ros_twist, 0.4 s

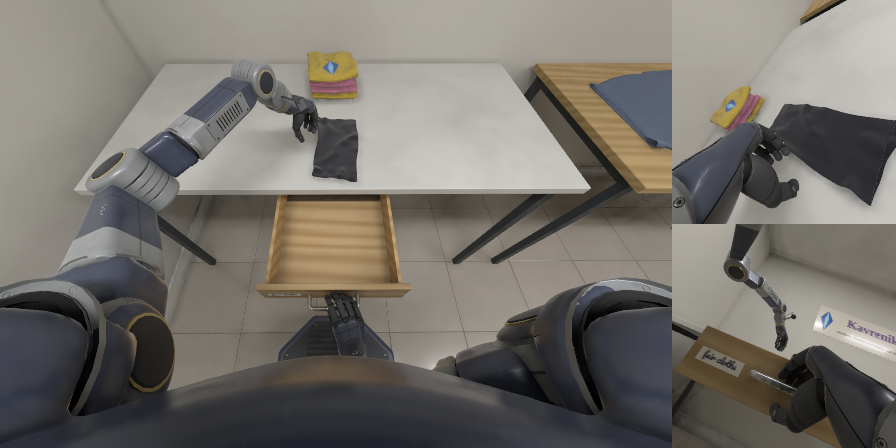R 209 16 714, 82 37 -44, 47 1 88, 36, tips 14 21 124, 21 72 126, 4 71 125, -12 70 121, -28 74 109. L 683 89 887, 2 -2 -100, -82 57 -3, 36, tips 15 -21 124, 21 -72 125, 4 -72 125, -13 -72 122, -27 -75 110. Base. Head 0 60. Camera 99 1 1345, 50 0 -87, 0 -100 0

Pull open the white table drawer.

right_twist: {linear: {x: -0.009, y: -0.001, z: 0.007}, angular: {x: 0.02, y: 0.02, z: 0.02}}
right_gripper: {position: 0.034}
right_thumb: {thumb_x: 0.000, thumb_y: 0.000, thumb_z: 0.000}
right_index: {index_x: 0.000, index_y: -0.003, index_z: 0.000}
right_middle: {middle_x: 0.000, middle_y: 0.000, middle_z: 0.000}
right_ring: {ring_x: -0.002, ring_y: 0.007, ring_z: 0.003}
right_little: {little_x: 0.000, little_y: 0.000, little_z: 0.000}
left_twist: {linear: {x: 0.000, y: 0.000, z: 0.000}, angular: {x: 0.00, y: 0.00, z: 0.00}}
left_gripper: {position: 0.036}
left_thumb: {thumb_x: 0.000, thumb_y: 0.000, thumb_z: 0.000}
left_index: {index_x: 0.000, index_y: 0.000, index_z: 0.000}
left_middle: {middle_x: 0.000, middle_y: 0.000, middle_z: 0.000}
left_ring: {ring_x: 0.000, ring_y: 0.000, ring_z: 0.000}
left_little: {little_x: 0.000, little_y: 0.000, little_z: 0.000}
cmd_vel: {linear: {x: 0.000, y: 0.000}, angular: {z: 0.000}}
head: {pan: 0.00, tilt: 0.00}
